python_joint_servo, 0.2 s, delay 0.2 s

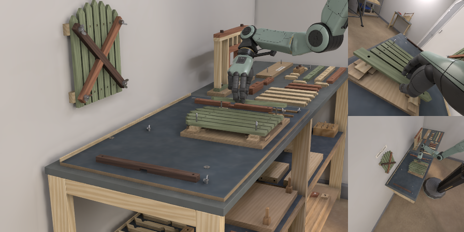R joints 26 20 71 41 -108 -107, 526 -80 99, -1 12 -99, 3 99 12, 24, tips 19 33 148, 30 76 149, 8 76 150, -13 52 67. Torso joints 836. Base. Camera -33 1626 580, 43 -86 -29, -90 -44 -2
arm.servo_j([0.462, 0.352, 1.239, 0.724, -1.890, -1.870])
arm.gripper.move(0.024)
arm.move_thumb(0.019, 0.033, 0.148)
arm.move_index(0.030, 0.076, 0.149)
arm.move_middle(0.008, 0.076, 0.150)
arm.move_ring(-0.013, 0.052, 0.067)
torso.move(0.836)
base.move(0.000, 0.000, 0.000)

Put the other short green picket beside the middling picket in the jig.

arm.servo_j([0.456, 0.351, 1.224, 0.714, -1.870, -1.880])
arm.gripper.move(0.009)
arm.move_thumb(0.021, 0.052, 0.143)
arm.move_index(0.029, 0.066, 0.147)
arm.move_middle(0.007, 0.067, 0.146)
